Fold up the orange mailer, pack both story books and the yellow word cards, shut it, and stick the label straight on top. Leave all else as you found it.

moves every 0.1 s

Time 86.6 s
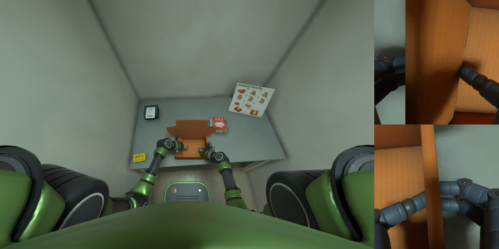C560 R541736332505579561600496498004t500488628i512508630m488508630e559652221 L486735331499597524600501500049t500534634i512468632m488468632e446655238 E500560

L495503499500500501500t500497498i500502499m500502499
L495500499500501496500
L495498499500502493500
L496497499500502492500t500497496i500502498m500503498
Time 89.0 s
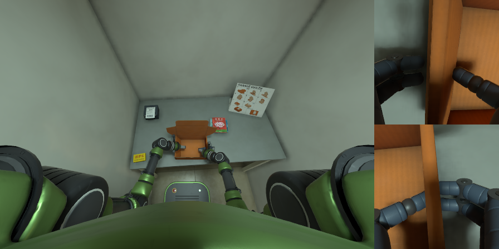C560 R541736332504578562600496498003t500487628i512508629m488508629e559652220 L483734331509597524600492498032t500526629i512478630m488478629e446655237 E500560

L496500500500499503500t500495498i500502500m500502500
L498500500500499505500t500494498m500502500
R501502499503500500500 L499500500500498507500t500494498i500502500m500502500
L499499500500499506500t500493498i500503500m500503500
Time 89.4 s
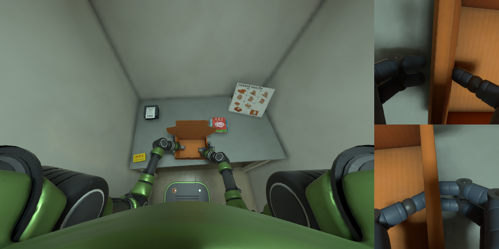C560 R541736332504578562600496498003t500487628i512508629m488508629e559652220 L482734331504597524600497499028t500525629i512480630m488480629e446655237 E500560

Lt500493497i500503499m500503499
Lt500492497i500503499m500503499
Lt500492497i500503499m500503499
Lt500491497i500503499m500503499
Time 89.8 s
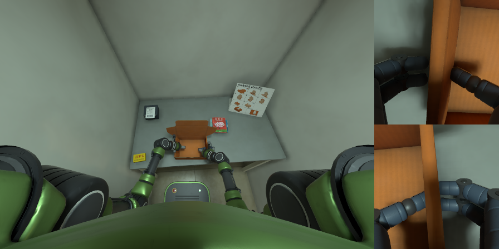C560 R541736332505578562600496498003t500487628i512508629m488508629e559652220 L482734331501597524600500499023t500523628i512483629m488483628e446655237 E500560

Lt500491496i500503499m500503499
Lt500490496i500503499m500503499
Li500503499m500503499
L499500500t500495498i500501500m500501500
L501501500t500501500i500499500m500499500
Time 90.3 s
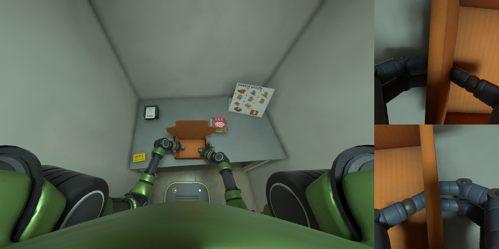C560 R541736332505578562600496498003t500487628i512508629m488508629e559652220 L482734331501597524600500499020t500522628i512485628m488485628e446655237 E500560

L502503500498499502500t500502500i500498500m500498500
L502507500494499505500
L502508500492499507500
L502507500493499507500
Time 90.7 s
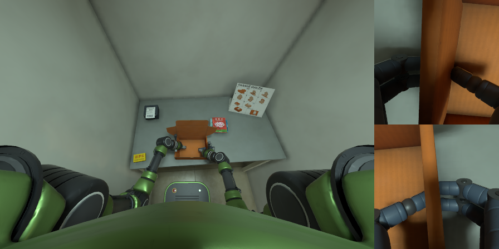C560 R541736332505578562600496498003t500487628i512508629m488508629e559652220 L483736331495598517600505500024t500524628i512483628m488483628e447655241 E500560

L501504499495499505500
Lt500499500
hold
hold
Lt500498500i500500501m500500502
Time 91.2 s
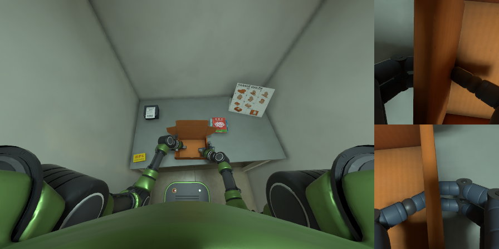C560 R541736332505579562600496498003t500487628i512508629m488508629e559652220 L483737331492599514600508501025t500524628i512482628m488483628e447655243 E500560

Lt500491496i500505499m500505499
Lt500485492i500510496m500510496
Lt500484491i500511495m500511495
Li500512495m500512495
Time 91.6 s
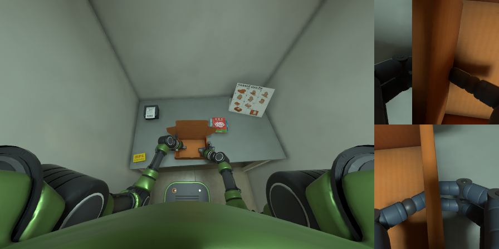C560 R541736332505579562600496498003t500487628i512508629m488508629e559652220 L483737331491599514600509501019t500520626i512484628m488484628e447655243 E500560

L499500499t500486493
Lt500488495i500511496m500511496
L500499499t500489495i500511496m500511496
L500499499500500499500t500489496
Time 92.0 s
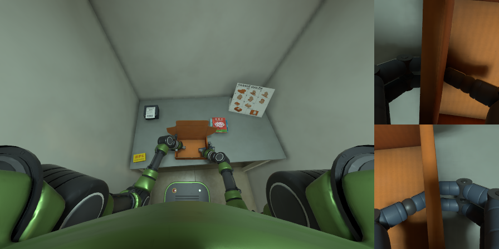C560 R541736332505578562600496498003t500487628i512508629m488508630e559652220 L482737331491599514600509501009t500514625i512489627m488489627e448655243 E500560

L500499499500501496500i500510497m500510496
L500498500500501492500t500491496i500510497m500510496
R499502500 L500498500500501489500t500491496i500511497m500511496
L500498500500501489500i500511496
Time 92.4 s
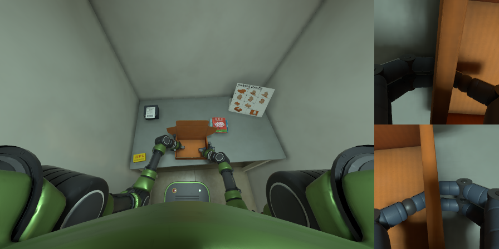C560 R541736332505578562600496498004t500487628i512508629m488508630e559652220 L482737331501599514600499500005t500513626i512491628m488491628e447655243 E500560

L501498500t500489495m500511495
Lt500488493i500511495m500511494
Lm500512494
hold
hold
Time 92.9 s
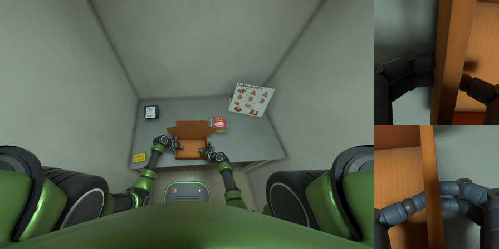C560 R541736332505578562600496498004t500487628i512508629m488508630e559652220 L482737331505599514600496499005t500513628i512491629m488492629e447655243 E500560

L501497500514500502500t500489493i500510495m500510494
L501495500527499504500t500493496i500507497m500508496
L501495499531499504500t500495498i500505498m500506497
L501496499529499502500t500497499i500504498m500505498
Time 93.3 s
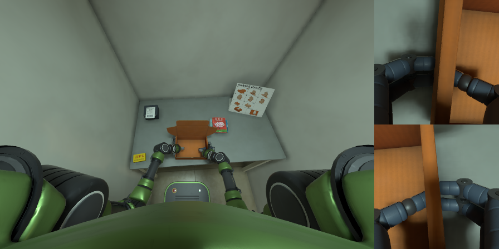C560 R541736332505578562600496498004t500488628i512508629m488508630e559652220 L481736331500592540600500499005t500513628i512491630m488491628e445654233 E500560

L501499500525499501500t500498499m500504498
L500502500522499502500t500498499i500504497m500503499
L500504500517498503500t500499499i500503497
L500505500513497503500t500499500
